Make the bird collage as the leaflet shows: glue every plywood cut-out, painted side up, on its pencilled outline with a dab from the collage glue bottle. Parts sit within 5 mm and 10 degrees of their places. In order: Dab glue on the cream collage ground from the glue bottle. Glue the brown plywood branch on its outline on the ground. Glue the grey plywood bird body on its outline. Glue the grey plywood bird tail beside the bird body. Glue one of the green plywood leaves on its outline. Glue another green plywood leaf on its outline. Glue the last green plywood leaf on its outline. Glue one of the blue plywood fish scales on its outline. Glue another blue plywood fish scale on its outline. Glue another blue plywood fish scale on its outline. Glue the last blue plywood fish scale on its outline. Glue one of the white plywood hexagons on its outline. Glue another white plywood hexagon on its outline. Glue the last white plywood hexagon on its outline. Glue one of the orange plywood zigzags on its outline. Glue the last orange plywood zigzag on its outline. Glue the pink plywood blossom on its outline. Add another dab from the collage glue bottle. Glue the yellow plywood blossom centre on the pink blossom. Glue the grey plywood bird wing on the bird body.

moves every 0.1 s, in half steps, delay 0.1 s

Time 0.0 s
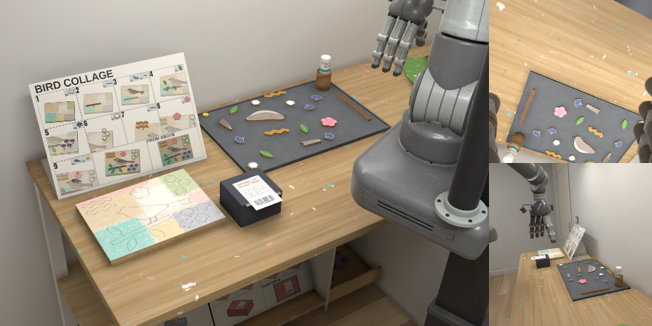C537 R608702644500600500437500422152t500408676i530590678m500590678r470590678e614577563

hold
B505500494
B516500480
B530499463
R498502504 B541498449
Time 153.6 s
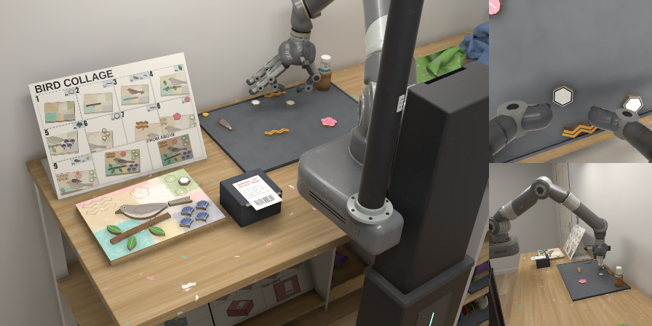C537 R543771708490600498401490486035t500470657i530623659m500528660r470622659e582642637

R501514502
hold
hold
hold
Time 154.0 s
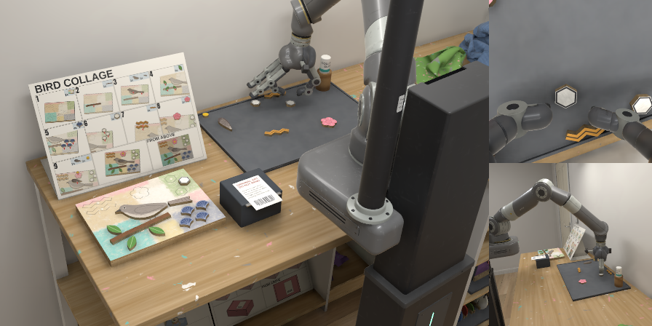C537 R544774709490600499401490487035t500470657i530623659m500528660r470622659e582645638

R500514500
R500530500
R500534500
R500528500
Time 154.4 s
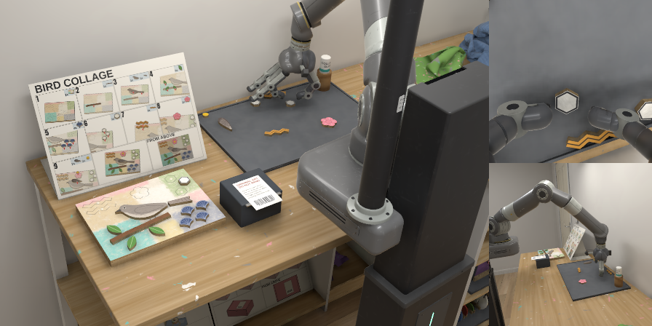C537 R544779709490600499401490487035t500470657i530623659m500528660r470622659e582647639

R501522497
R500516500
R500510500
hold
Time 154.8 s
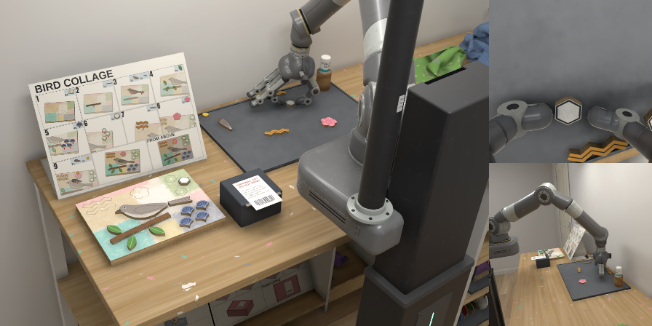C537 R544783709490600499401490487035t500470657i530623659m500528660r470622659e581650641

Rt500500501
hold
Rt500504501i500502498m500496500r500503498
Rm500495500
Rt500504500
Rt500504500i500502498m500495500
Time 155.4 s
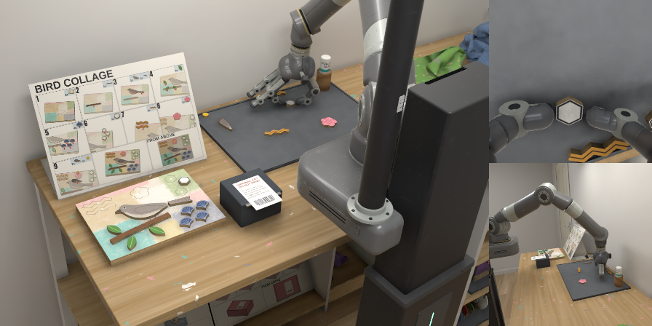C537 R544783709491600499401491487030t500472658i530623659m500525660r470623658e581650641

Rm500495500
Rm500495500
Rt500503500m500495500
Rt500499500m500499499
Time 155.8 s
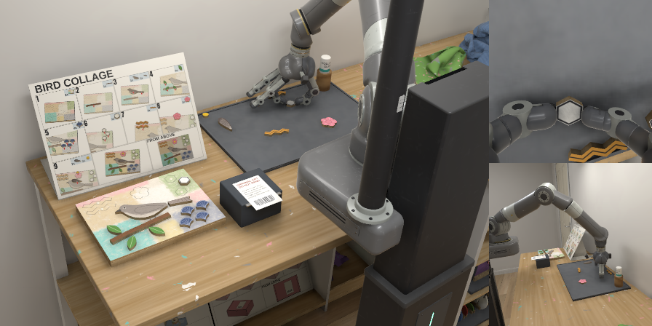C537 R544783709491600499401490487023t500474658i530622660m500520660r470624657e581650641

Rt500501499i500499500m500497498r500494505
Ri500497503r500493506
R500500500t500503499i500495504m500496499r500493506
R500490500i500497502r500492506
R499476498500502500500i500497502r500492506
